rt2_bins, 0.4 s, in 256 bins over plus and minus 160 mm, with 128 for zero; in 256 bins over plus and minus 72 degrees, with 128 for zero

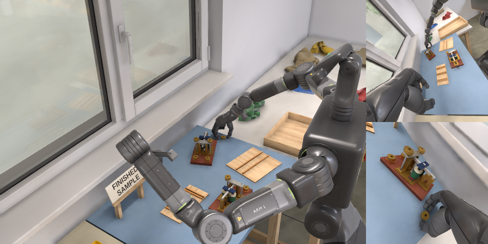R 543 -347 15, 0 1 -100, 87 49 0, 31, tips 15 23 124, 23 70 125, 6 70 125, -10 40 66, -22 39 60. L 449 379 344, 0 -1 -100, -26 97 -1, 17, tips 15 -24 124, 15 -69 126, 7 -43 74, -10 -40 66, -21 -40 59. Base. Camera -118 1156 1167, 43 -72 -54, -87 -49 -4

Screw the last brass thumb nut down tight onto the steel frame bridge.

0 128 128 128 128 128 128 232 127 131 128 128 124 128 128 124 128 128 128 128 128 128 128 128 128 128 128 128 128 210 128 128 128 128 128 128 128 128 128 128 128 128 128 128 128 128 128 128
